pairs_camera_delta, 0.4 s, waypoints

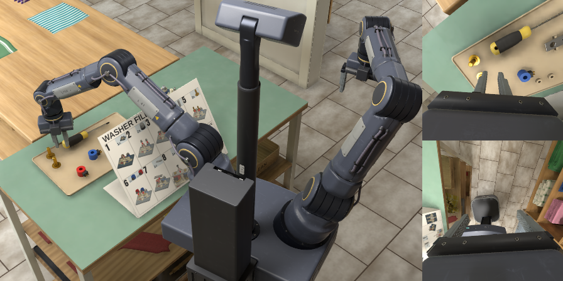R 452 -141 1630, 2 73 68, 86 33 -39, 110. L -528 9 1922, 3 73 68, 98 -14 11, 24. Base. Camera 1383, -2 -73 -68

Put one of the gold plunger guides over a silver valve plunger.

R: position x=-1 y=+0 z=+0 rotation rx=+0.1 ry=+0.0 rz=+0.0 | L: position x=-55 y=+11 z=+16 | base forward=+0 left=+0 turn_left=+0.0
